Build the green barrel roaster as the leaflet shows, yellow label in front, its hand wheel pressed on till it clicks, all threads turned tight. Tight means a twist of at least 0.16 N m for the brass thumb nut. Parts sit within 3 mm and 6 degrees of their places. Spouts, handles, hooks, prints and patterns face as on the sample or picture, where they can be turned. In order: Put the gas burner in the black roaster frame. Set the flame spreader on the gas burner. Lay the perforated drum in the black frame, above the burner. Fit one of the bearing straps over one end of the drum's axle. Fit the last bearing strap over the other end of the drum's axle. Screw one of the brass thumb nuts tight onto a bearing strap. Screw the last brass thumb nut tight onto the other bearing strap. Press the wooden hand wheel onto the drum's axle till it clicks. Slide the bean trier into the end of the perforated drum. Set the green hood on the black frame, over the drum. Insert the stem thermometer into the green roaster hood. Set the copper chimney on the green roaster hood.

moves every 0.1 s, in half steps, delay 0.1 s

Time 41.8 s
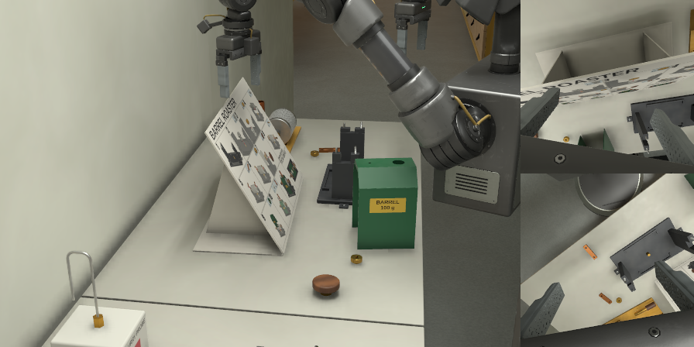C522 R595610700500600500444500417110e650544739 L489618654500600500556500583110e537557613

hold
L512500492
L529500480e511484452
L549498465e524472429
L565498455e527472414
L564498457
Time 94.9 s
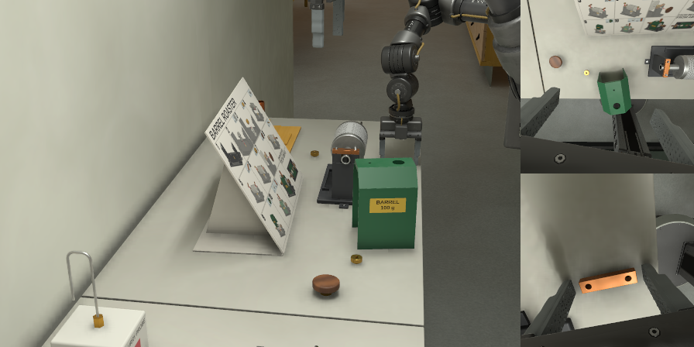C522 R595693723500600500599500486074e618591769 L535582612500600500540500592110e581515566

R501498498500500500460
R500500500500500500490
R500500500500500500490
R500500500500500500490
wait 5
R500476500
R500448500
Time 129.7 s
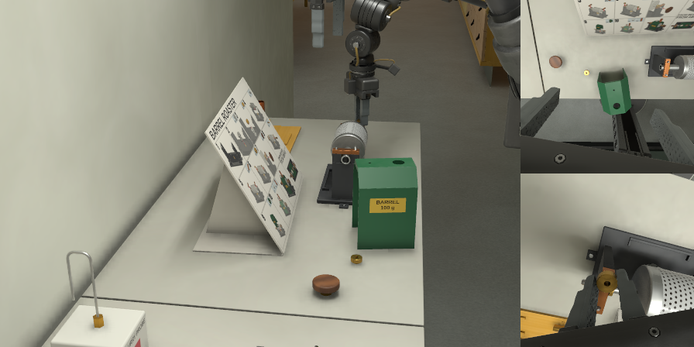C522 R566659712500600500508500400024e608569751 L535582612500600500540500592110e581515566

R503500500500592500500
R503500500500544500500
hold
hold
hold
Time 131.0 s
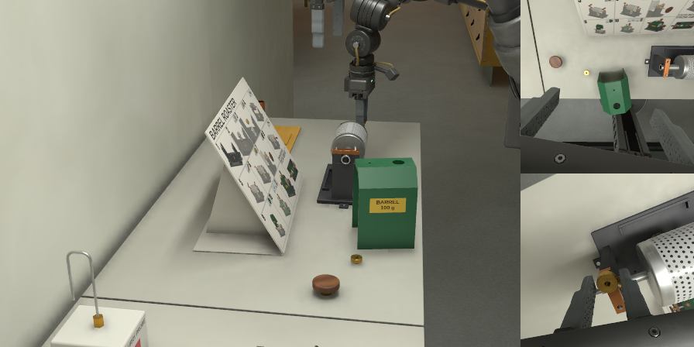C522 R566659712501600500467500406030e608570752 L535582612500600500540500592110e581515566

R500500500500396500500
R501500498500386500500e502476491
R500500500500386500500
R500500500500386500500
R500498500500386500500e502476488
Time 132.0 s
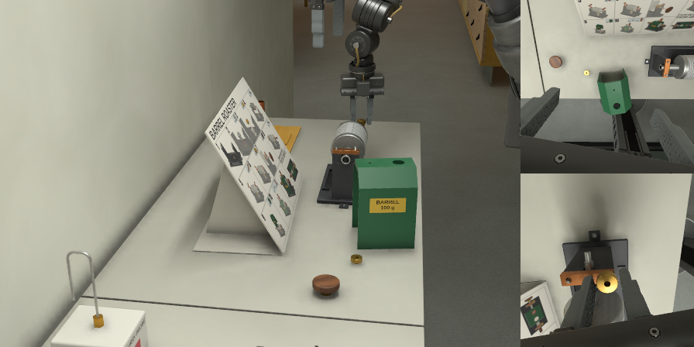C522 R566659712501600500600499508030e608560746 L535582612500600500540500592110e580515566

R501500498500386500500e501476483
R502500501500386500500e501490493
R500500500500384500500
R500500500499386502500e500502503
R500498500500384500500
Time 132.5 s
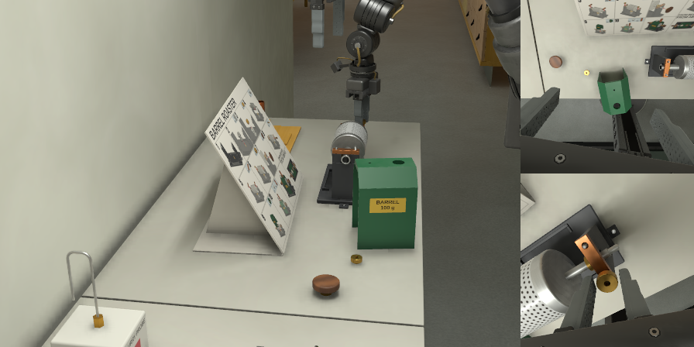C522 R566659712501600500528500596030e609556744 L535582612500600500540500592110e581515566

R502500501500386500500e499506504
R500500500500384500500
R500500500498384499500e500502503
R500498500498386499500
R500500500499384502500e500502500
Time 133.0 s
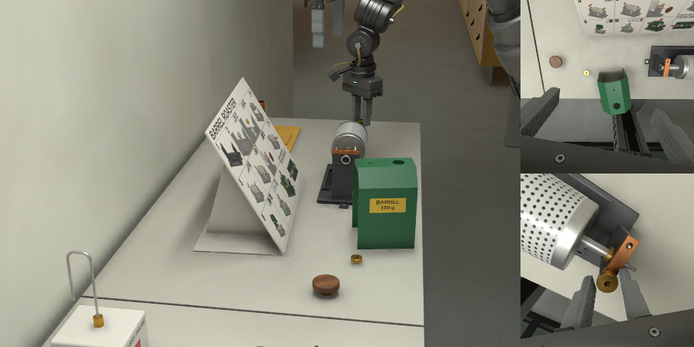C522 R566659712501600500436500577030e608556744 L535582612500600500540500592110e580515566

R500500500499384502500e500502500
R500500500500384500500e500500500
R500498500500412500492e499506504
R500500500500456500500
hold
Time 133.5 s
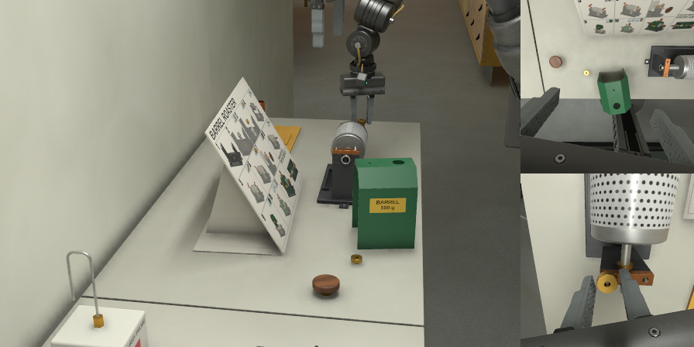C522 R566659712500600500401500483024e609557744 L535582612500600500540500592110e580515566

R500500500500500500492
hold
R500500500500502500492
R500500500500528500500
R500500500500574500500
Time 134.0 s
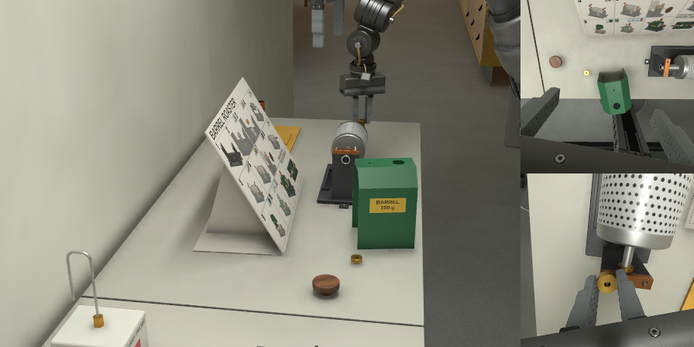C522 R566659712500600500401500484022e609557745 L535582612500600500540500592110e580515566

R500502500500606500500
R500502503500618500500
R502502501500618500500
R502502501501618498500
R500502500501618498500e498518506
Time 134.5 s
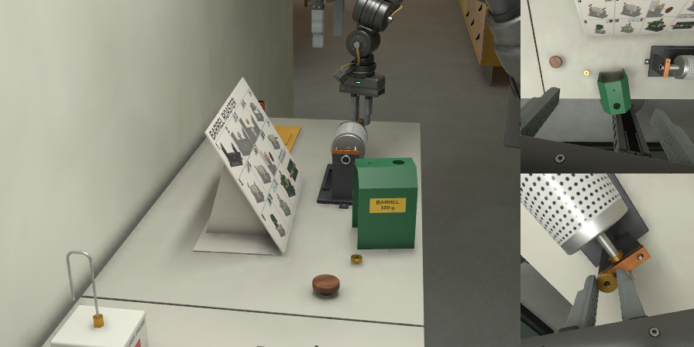C522 R566659712500600500432500573023e608564749 L535582612500600500540500592110e580515566

R500502500500618500500
R500500500500620500500
R500500500500618500500
R500500500500620500500e499504502
R500500500501620498500e498496496
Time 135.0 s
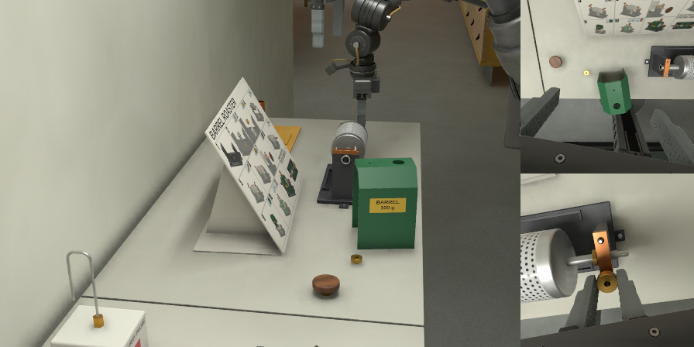C522 R566659712500600500523500597023e608568751 L535582612500600500540500592110e581516566

R501500498501620498500e498502499
R501500498502620501500e500496497
R500500500502600501500
R499500502500566500500
R500500500498536499500
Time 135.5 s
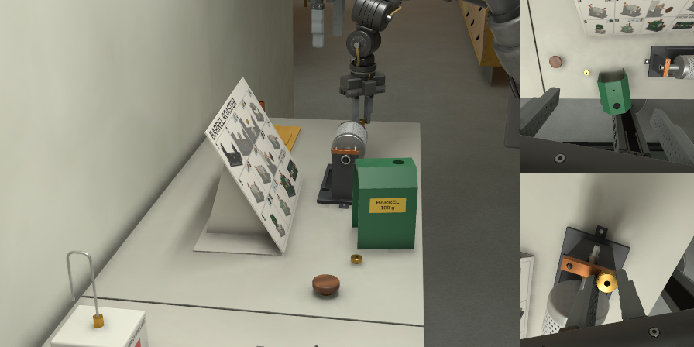C522 R566659712500600500597500523023e608568751 L535582612500600500540500592110e581515566

hold
R500500500500504500500
hold
hold
R500500500500546500490e501488496
R500500500500586500500
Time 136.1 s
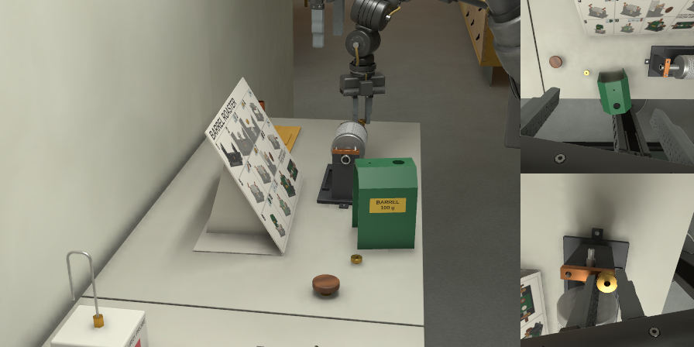C522 R566659712501600500599500514022e608569751 L535582612500600500540500592110e581515566

R500500500501576498500e498502499
R500500500501548498500
R500500500500524500500
hold
hold
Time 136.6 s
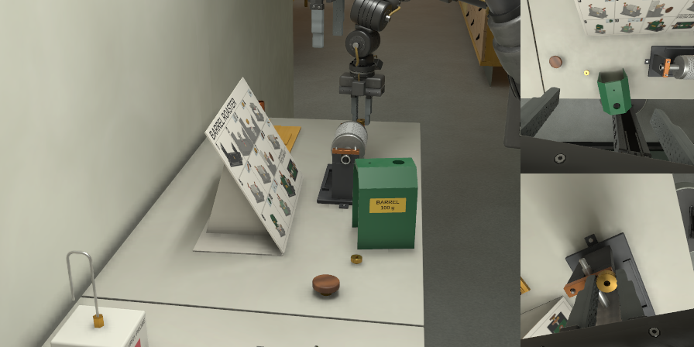C522 R566659712501600500593499463022e608568751 L535582612500600500540500592110e580515566

hold
hold
R502500501500546500500e500496497
R502500501500586500500e500496497
R502500501500576500500
R500500500500550500500
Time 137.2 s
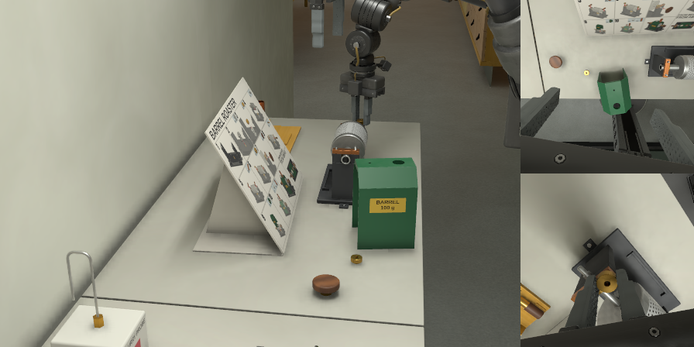C522 R566659712500600500573500431023e608568751 L535582612500600500540500592110e581515566

R500500500500524500500
hold
hold
R500500500500500500510
R500500500500500500509
hold
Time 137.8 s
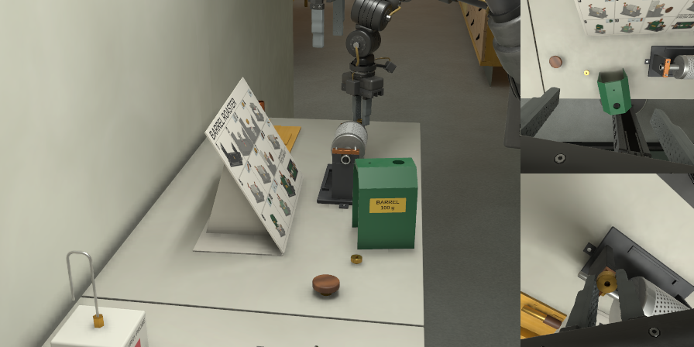C522 R566659712500600500561500421025e608569751 L535582612500600500540500592110e581515566

hold
R503496500 L501504498500502500460
R511478506 L505524491500510500460
R520456517e525452510 L508552484500522500460
R548448539e551434532 L513582475500534500460
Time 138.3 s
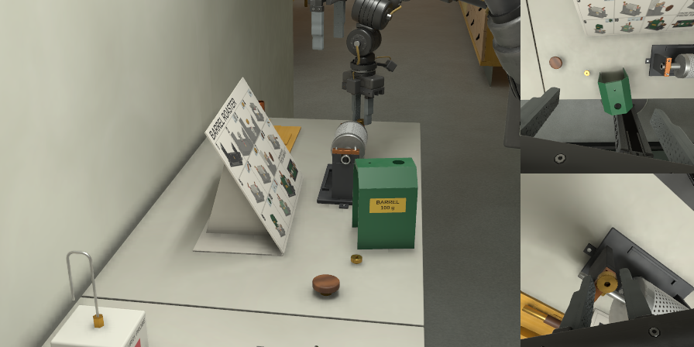C522 R567656713500600500561500421031e611564753 L536586611500600500545500589102e578518562

R577450561e574448561 L518604466500542500460
R590452574e590462577 L522616464500548500464e452568429
R591452578 L521618465500550500500e451572437
R588454575 L518618466500550500500e455578445
R578458566e598462544 L519618464500548500500e457580452
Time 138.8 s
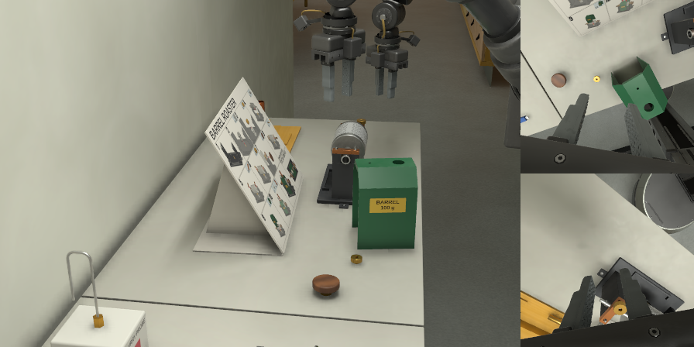C522 R586644728500600500561500421031e630554767 L540612602500600500575500566044e569531548

R560468550e578464528 L519618461500548500500e460582457
R543476533 L517618460501550498500e463586460
R523488516 L516618461501548498500e470586465
L516618464502546501500e473592467
L515620469502542501500e475596474
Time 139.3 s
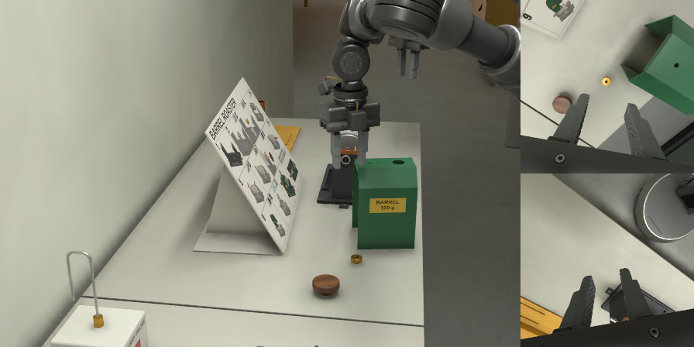C522 R601636740500600500561500421031e648548775 L545645592501600500597499525044e559554537

L513620472500536500500e477600481
L509614479499526502500e479592488
L509604486499518502500e483586496
L505582494500510500500e488566498
L501556498e494548498
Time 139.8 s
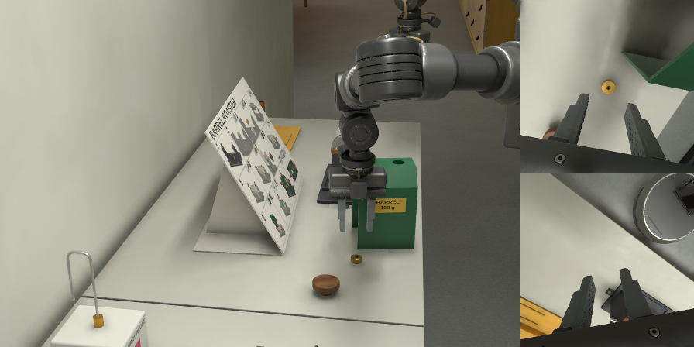C522 R601636740500600500561500421031e648548775 L548680585500600500600500494044e552583532

L500526500
L500508500
hold
L502498501
L502500501
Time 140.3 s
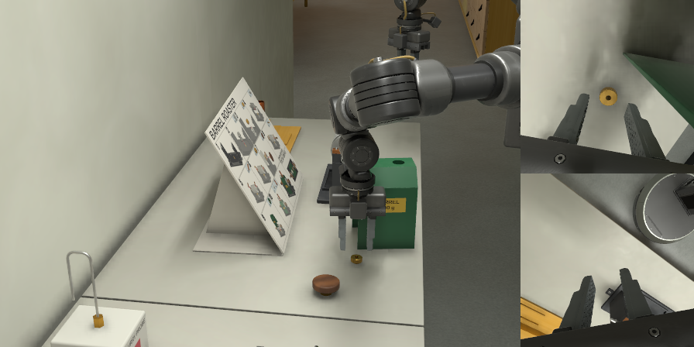C522 R601636740500600500561500421031e648548775 L548685585500600500600500493044e551586532

L502514501
L502528501502500501500
L501534498e499528502
L501530498e501532496
L500518500e498524499
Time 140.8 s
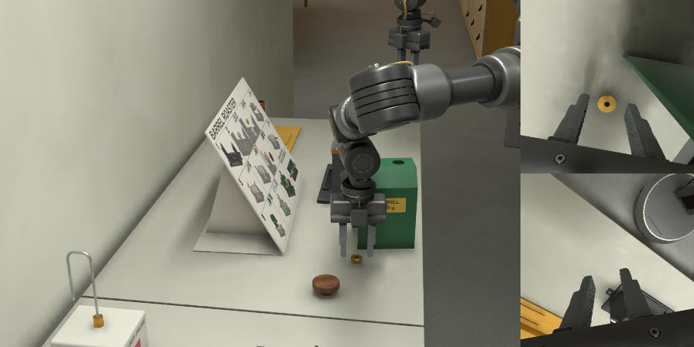C522 R600636740500600500561500421031e648548775 L549690585500600500600500493044e551590533

L500508500
hold
hold
L502500501500500500475
L500500500
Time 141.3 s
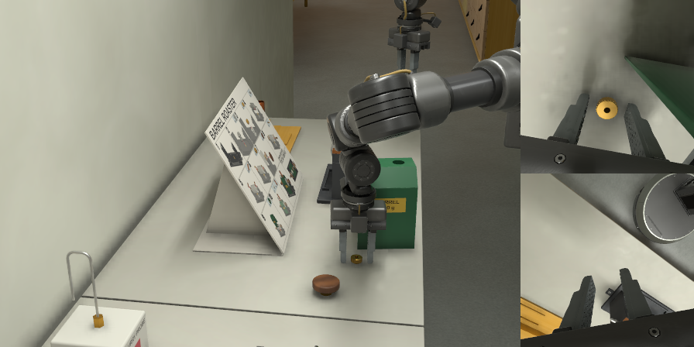C522 R601636740500600500561500421031e648548775 L549693586500600501600500493044e551593532

hold
hold
hold
hold
hold
L500500500500500500495
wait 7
L502474501
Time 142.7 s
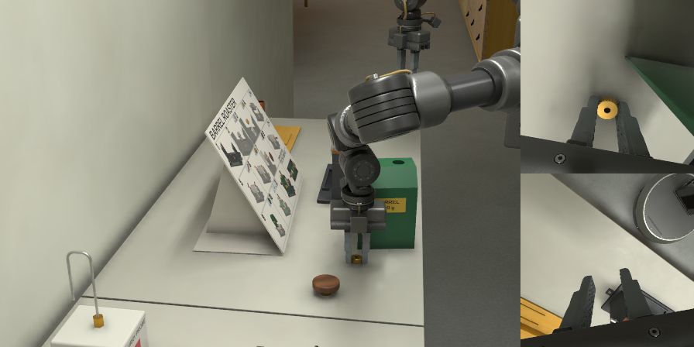C522 R600636740500600500561500421031e648548775 L549693585500600501600500493022e551593532

L502446501
L500418500
L501394498
L503384500e517428488
L502382501e520412498
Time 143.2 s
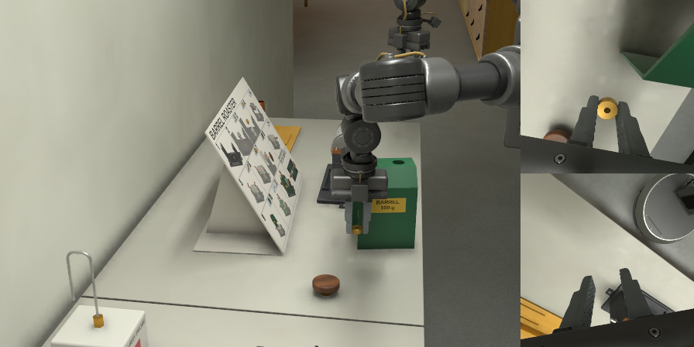C522 R600636740500600500561500421031e648548775 L549672585499600501600501493022e554584529

L495382509497496500500e519404505
L491388524497492500500e516400521
L481414554496482502500e496406561
L471446585496470505500e475428593
L471470608499466504500e465452611
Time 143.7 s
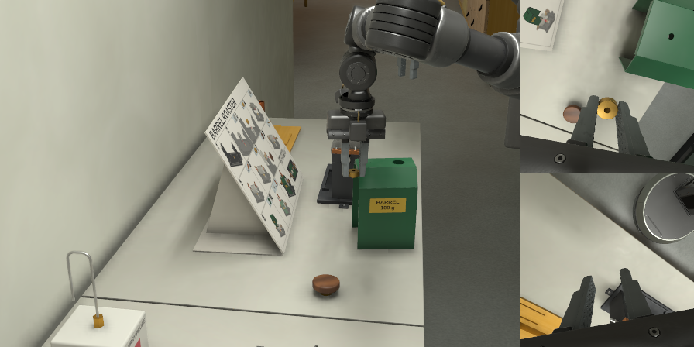C522 R601636740500600500561500421031e648548775 L545644597497600498600503508022e555556541

L479488617500468503500e466470617
L492498620500468503500e469480622
L503502616503470503500e476492615
L516506616503472503500e481498614
L524512616504476501500e488504609
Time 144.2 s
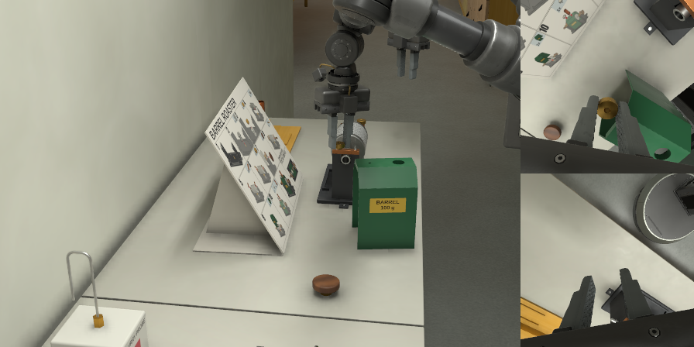C522 R600636740500600500561500421031e648548775 L543643626496600497594505534022e549551567

L532516615504476498500e492512607
L540518608505478497500e499516602
L544524598505482497500e502520592
L542528584504484495500e502526579
L531532554503488497500e500528557
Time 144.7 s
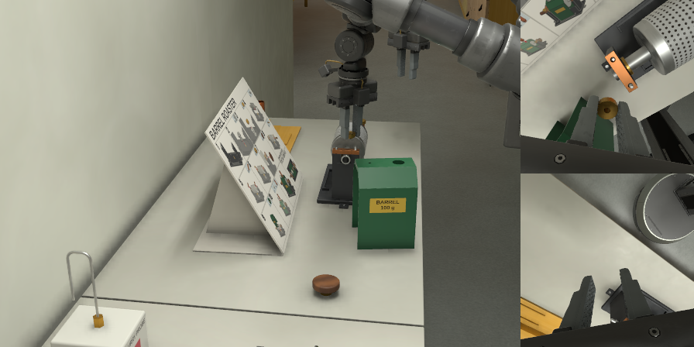C522 R600636741500600500561500421031e648548775 L554649657499600500584501554022e547556601

L516534528
L504520508503498500500
hold
L500500497500500500500
hold
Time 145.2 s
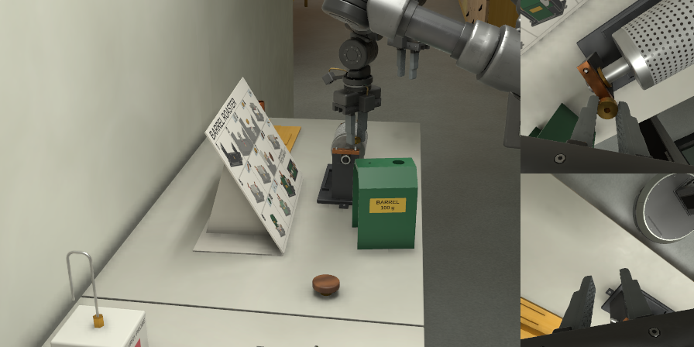C522 R600636740500600500561500421031e648548775 L556654661499600501583500556022e547559605

hold
L500504500
L498508499
L500508497
L500508497
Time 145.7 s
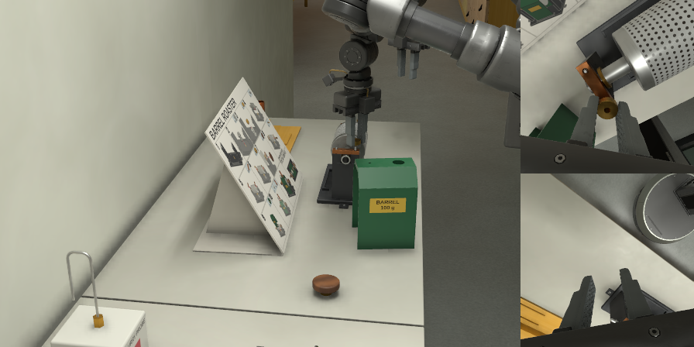C522 R600636740500600500561500421031e648548775 L556655661499600500583500556022e546560605

L500508497
L500506500
hold
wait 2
L501502498
L501504498498508499500
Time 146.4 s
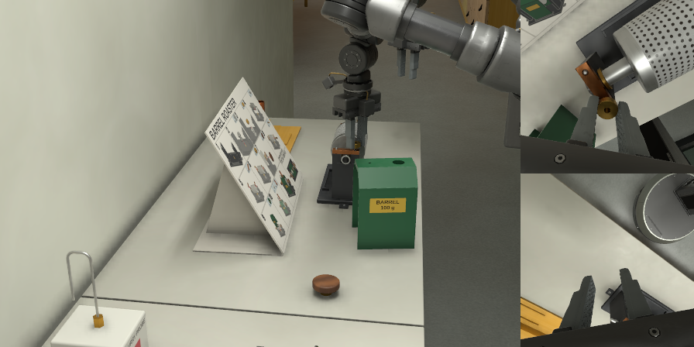C522 R600636740500600500561500421031e648548775 L556656661499600500583500556022e546561606

L500504500498548499500
L500502500500590500500e508486506
L500502500500612500500
L500502500499614502500
L500502500499616502500e511482509
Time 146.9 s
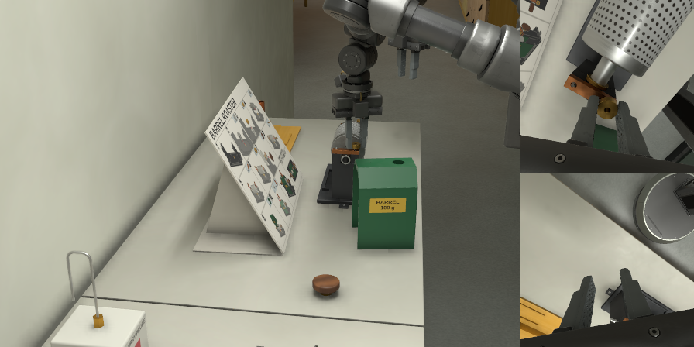C522 R601636740500600500561500421031e648548775 L556657661500600500600500491022e547559607

L500502500500614500500
L502502501500612500500
L503502500499614502500e512478510
L503502500499616502500
L503502500500614500500
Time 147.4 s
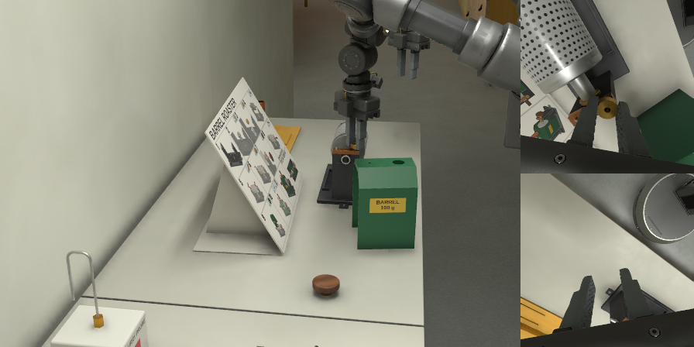C522 R600636740500600500561500421031e648548775 L556657661499600500540500408022e550553609

L503502500498614499500e511484509
L503502500498616499500
L501502498500614500500
L501502498500616500500e502500501
L501502498497616500500
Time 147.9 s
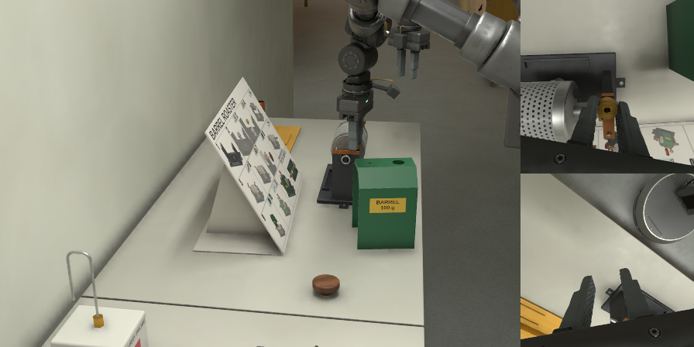C522 R601636740500600500561500421031e648548775 L556657661499600500447500415022e552550610

L501502498497614500500
L501502498500612500500e496506499
L501502498500614500500
L501502498500616500500e498502499
L501502498499614502500e497506500
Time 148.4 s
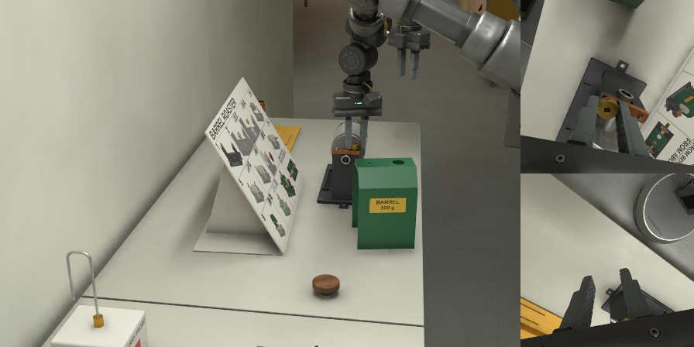C522 R600636741500600500561500421031e648548775 L556657661500600500402499518022e553550610

L501502498497614500500
L501502498498612499500e500500503
L501502498500616500500e498504499
L501502498500616500500
L501502498498614499500
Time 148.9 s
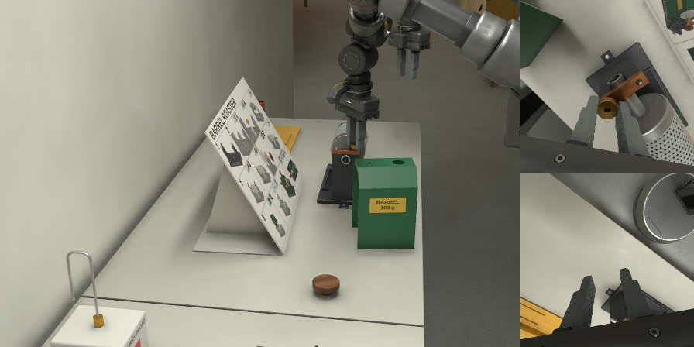C522 R601636741500600500561500421031e648548775 L556657661499600500470499595022e553550610

L501502498497606500500
L500502500499566502500
hold
L500502500498504499500
hold
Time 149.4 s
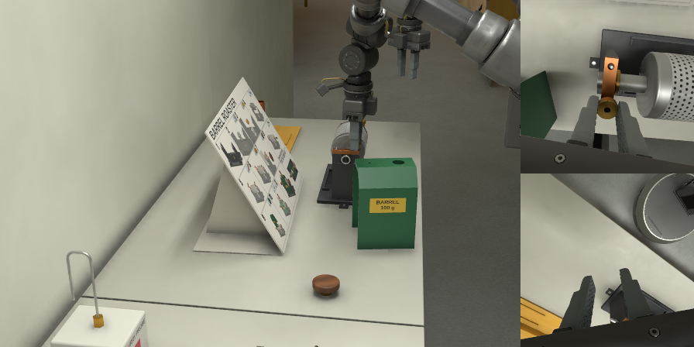C522 R601636740500600500561500421031e648548775 L556657661499600500531500595022e554548611

hold
L500502500500498500510
L500502500500498500508
hold
hold
